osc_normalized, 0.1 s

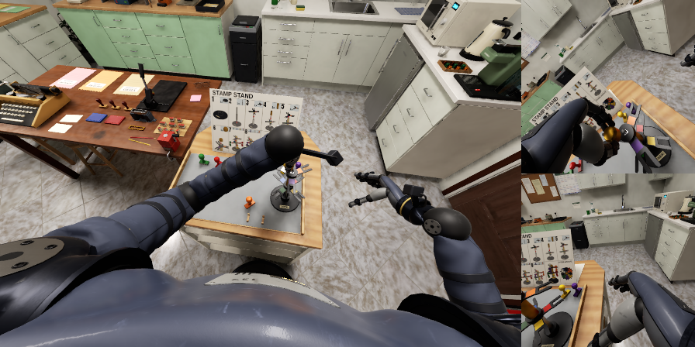R 425 -262 210, 21 63 -75, 95 -31 0, 96, tips 15 -12 123, 21 106 124, 4 106 125, -13 107 122, -28 104 102. L 451 -37 272, 0 1 -100, -98 17 0, 22, tips 16 -27 124, 24 -65 126, 6 -64 125, -10 -43 56, -22 -42 51. Base. Head 8 57. Camera 120 9 716, 54 8 -84, 14 -99 0

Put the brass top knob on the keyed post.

[0.000, 0.000, 0.000, 0.000, 0.000, 0.000, -1.00, 0.000, 0.000, 0.000, 0.000, 0.000, 0.000, 0.000, 0.000, 0.000, 0.000, 0.000, 0.000, 0.000, 0.000, 0.000, 0.004, -0.013, -0.037, 0.000, 0.000, 0.000, 0.84, -0.008, 0.003, 0.005, 0.000, 0.000, 0.000, 0.000, 0.000, 0.000, 0.000, 0.000, 0.000, 0.000, 0.000, 0.000, 0.000, 0.000, 0.000, 0.000, 0.000]
